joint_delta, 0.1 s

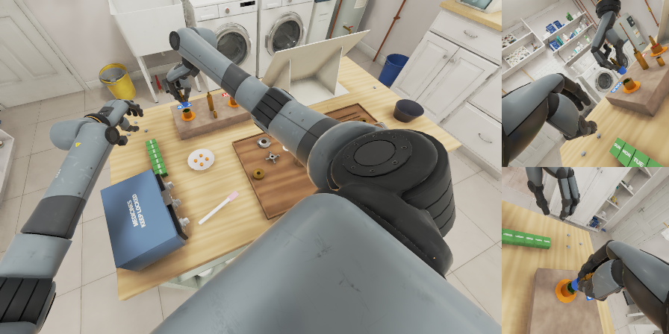R joints 54 29 -15 50 60 -70 -36, 752 -262 146, 0 2 -100, 75 66 1, 1, tips 17 38 123, 24 57 125, 6 54 123, -14 43 56. L joints 50 14 -42 65 47 -29 -5, 745 -79 147, 33 -33 -88, -62 63 -47, 32, tips 17 -23 124, 26 -71 125, 6 -71 124, -15 -71 121. Torso joints 772. Base. Head -40 57. Camera 105 -45 634, 42 -36 -83, -65 -76 0

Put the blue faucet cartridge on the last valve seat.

R508486494457502530474499t503522491i499486494m500492496r500499501 L500500500501498499502501t500500500i500500500m500501500r500500500 B500500500
